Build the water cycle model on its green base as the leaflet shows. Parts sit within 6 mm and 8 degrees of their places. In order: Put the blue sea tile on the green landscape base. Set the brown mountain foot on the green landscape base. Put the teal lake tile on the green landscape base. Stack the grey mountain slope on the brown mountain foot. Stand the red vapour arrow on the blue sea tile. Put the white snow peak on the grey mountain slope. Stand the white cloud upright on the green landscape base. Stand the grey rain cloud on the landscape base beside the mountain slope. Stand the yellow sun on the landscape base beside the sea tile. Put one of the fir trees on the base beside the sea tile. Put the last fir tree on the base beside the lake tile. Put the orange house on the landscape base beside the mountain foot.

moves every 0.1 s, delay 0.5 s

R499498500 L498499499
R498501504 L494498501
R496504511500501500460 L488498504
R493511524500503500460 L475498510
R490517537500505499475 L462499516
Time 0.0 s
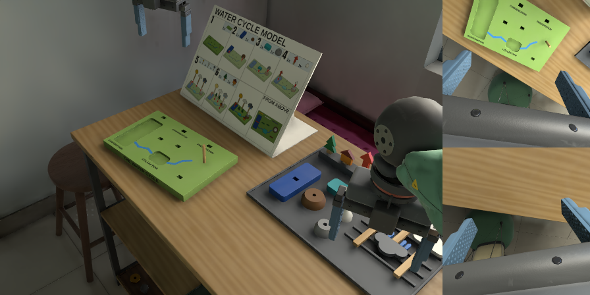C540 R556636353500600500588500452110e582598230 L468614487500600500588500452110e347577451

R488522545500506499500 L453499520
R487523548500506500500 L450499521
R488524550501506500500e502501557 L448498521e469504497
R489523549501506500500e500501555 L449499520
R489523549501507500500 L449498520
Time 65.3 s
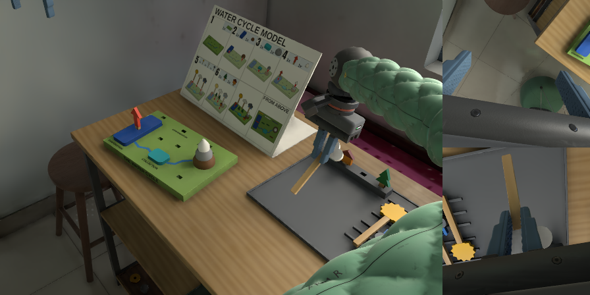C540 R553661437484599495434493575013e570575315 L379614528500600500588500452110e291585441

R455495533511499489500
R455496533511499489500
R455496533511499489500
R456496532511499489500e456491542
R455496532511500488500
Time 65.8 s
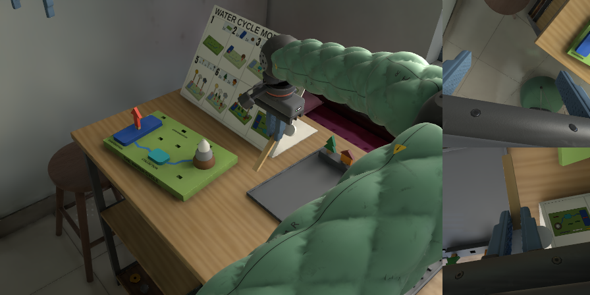C540 R530659456504599513431493572013e559566328 L379614528500600500588500452110e291585441

R454497533510500488500e456506542
R455498532510499488500e462519541
R457500532510499489500e458518540
R457502532510499489500
R457505530510499489500
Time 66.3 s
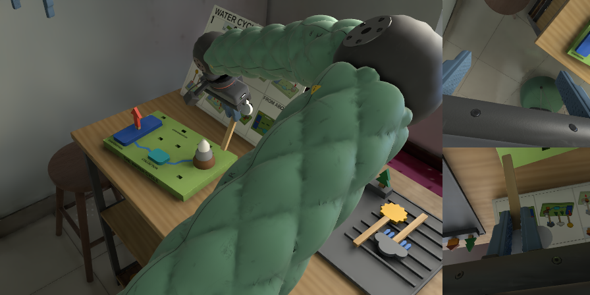C540 R506658474523592531429494570013e542557346 L380614529500600500588500452110e291585441

R460510526509500489500
R474513517506500493500e469528528
R488513508503500496500e490534518
R499508501502500499500e500527510
R501503499e498518507
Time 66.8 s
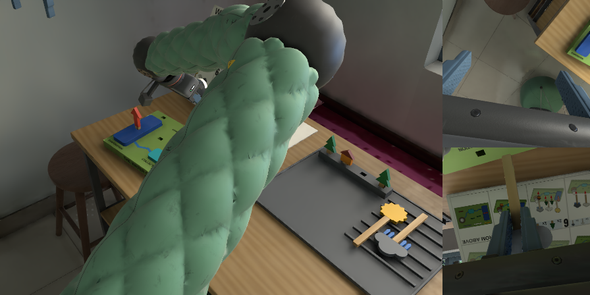C540 R483659492541579546427498569013e520558365 L380614529500600500588500452110e291585441

hold
hold
hold
hold
R502499498
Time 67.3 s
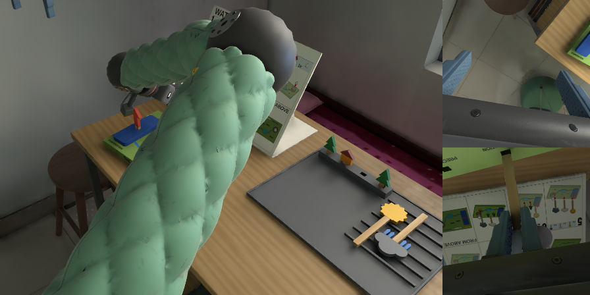C540 R474665499548571552427500569013e509567375 L380615529500600500588500452110e291585441

R503498497
hold
hold
hold
R500499499
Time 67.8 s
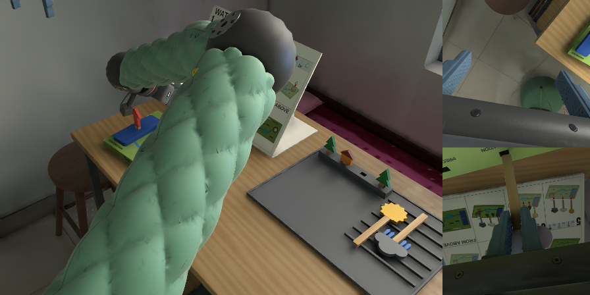C540 R473665499548571552427500568013e509567375 L379614529500600500588500452110e291585441

R500500499
R500501499
R500502499500499500500
R500503498
R500504498
R500504499
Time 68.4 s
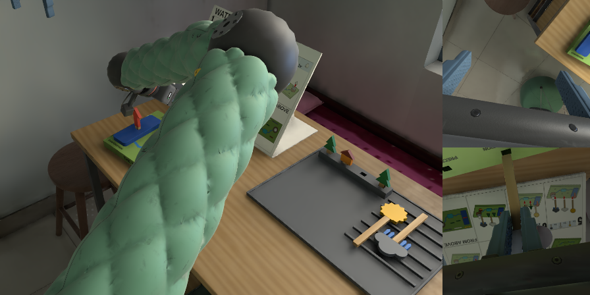C540 R474665499548571552427500568013e510567375 L379614528500600500588500452110e291585441

R500504499
R500504499
R500504498
R500503498
R501502498500500500511
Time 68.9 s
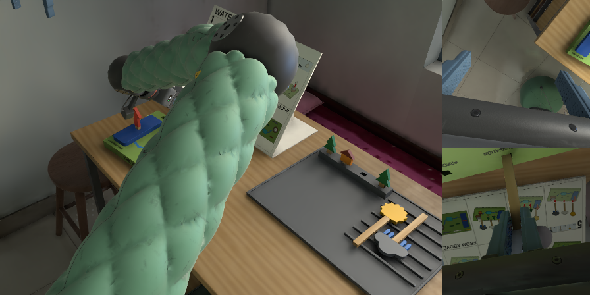C540 R474667499548571552427500568013e510568375 L379614528500600500588500452110e291585441

R501501499
hold
hold
hold
hold
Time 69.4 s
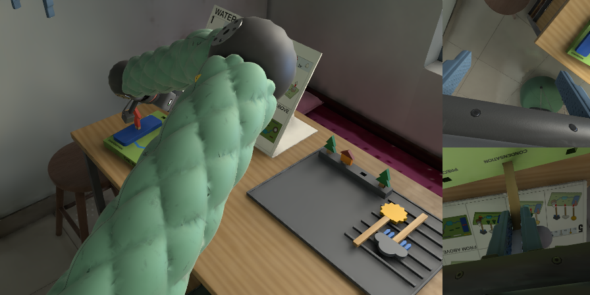C540 R474670499548571552427500568013e510570376 L379614528500600500588500452110e291585441

hold
hold
hold
R496492494
R492485489500500500503
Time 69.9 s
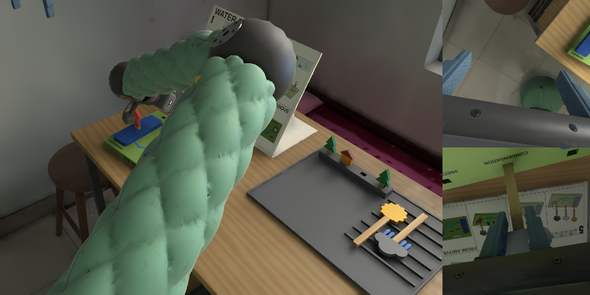C540 R474671499548571552427500568024e509571376 L379614528500600500588500452110e291585441

R489475485e495489499
R490470484e496486497
R498474485498498498500
R512485486495494495500
R529493481490487491500
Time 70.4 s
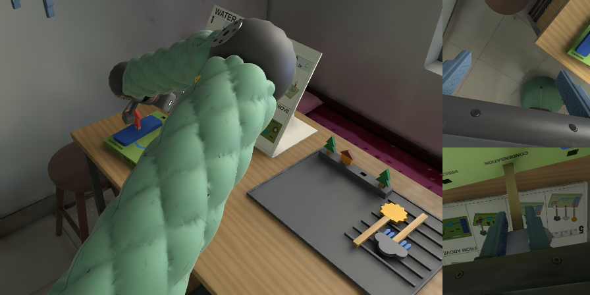C540 R473670499548571552427500568024e510570376 L379614529500600500588500452110e291585441

R542497474486482487500
R549500468484478484500e538502478
R550500466483477484500e541506476
R552502465483477484500e544511473
R552502465483476483500e546517471
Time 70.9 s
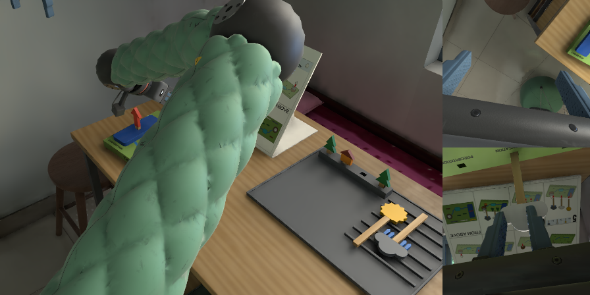C540 R471659492548571551424505565027e511560371 L379614528500600500588500452110e291585441

R552505465482476483500e545520470
R552504466482477483500e542520469
R552504466483476484500e539518467
R551505466483476484500e537518465
R551504466482476484500e537522463
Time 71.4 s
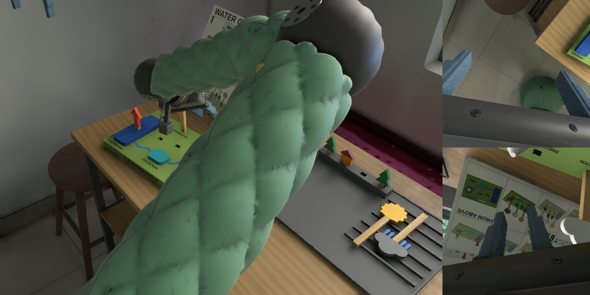C540 R495659476548573549412540526027e531557356 L380614528500600500588500452110e291585441

R552505466482476484500e538530461
R551505466482476485500e533525461
R552505466482475485500e530523459
R552505466482475484500e527521458
R551506466483475485500e523521460
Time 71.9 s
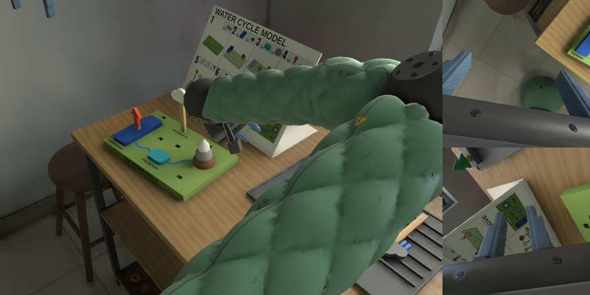C540 R522662458548574547428564473027e554563335 L380614528500600500588500452110e291585441

R552506465482475485500e520519460
R553506465482475485500e518518459
R552507465482474485500e517523459
R552507466482474485500e514520461
R552508465482474485500e512521462
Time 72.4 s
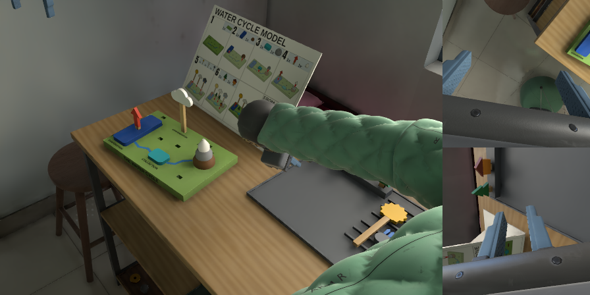C540 R548665440549576544469562428027e572574310 L380614528500600500588500452110e291585441

R550509467483476486500e509518466
R548512468484477487500e507518469
R543513472485479489500e505517476
R530513480489485492500e503513487
R517511488494491495500
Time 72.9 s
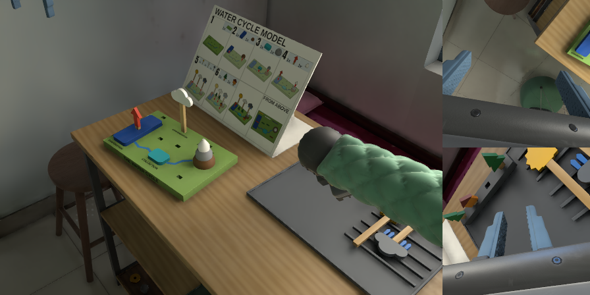C540 R575669422549577541522535409027e582583284 L380614528500600500588500452110e291585441

R506506495497496498500
R501501498499499499500
hold
hold
hold
